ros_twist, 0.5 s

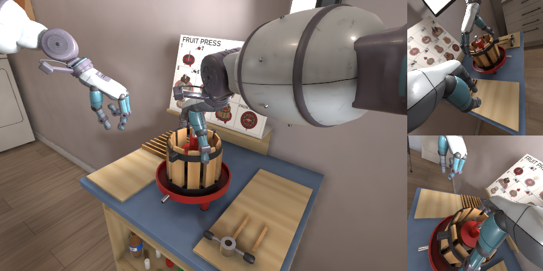R 698 114 172, 0 2 -100, 52 86 1, 119, tips 23 -30 144, 31 144 146, 6 143 148. L 611 367 175, 0 -1 -100, -69 72 0, 6, tips 21 -39 153, 23 -77 155, 9 -54 93. Base. Camera 273 -244 489, 70 54 -47, 63 -78 5

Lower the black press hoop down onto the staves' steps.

right_twist: {linear: {x: 0.000, y: 0.000, z: 0.000}, angular: {x: 0.00, y: 0.00, z: 0.00}}
right_gripper: {position: 0.119}
right_thumb: {thumb_x: -0.002, thumb_y: -0.016, thumb_z: -0.012}
right_index: {index_x: -0.002, index_y: 0.019, index_z: -0.014}
right_middle: {middle_x: 0.000, middle_y: 0.020, middle_z: -0.015}
left_twist: {linear: {x: 0.000, y: 0.000, z: 0.000}, angular: {x: 0.00, y: 0.00, z: 0.00}}
left_gripper: {position: 0.006}
left_thumb: {thumb_x: 0.000, thumb_y: 0.000, thumb_z: 0.000}
left_index: {index_x: 0.000, index_y: 0.000, index_z: 0.000}
left_middle: {middle_x: 0.000, middle_y: 0.000, middle_z: 0.000}
cmd_vel: {linear: {x: 0.000, y: 0.000}, angular: {z: 0.000}}
